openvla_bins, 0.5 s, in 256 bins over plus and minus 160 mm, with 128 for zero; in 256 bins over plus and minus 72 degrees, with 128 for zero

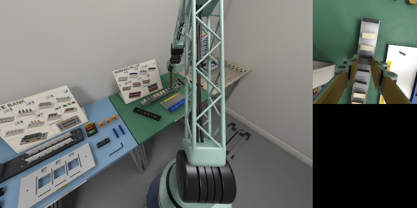R 155 -185 1073, 0 70 72, 60 57 -56, 33. Camera 717, 0 -70 -72

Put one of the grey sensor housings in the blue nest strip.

137 129 111 128 151 151 38
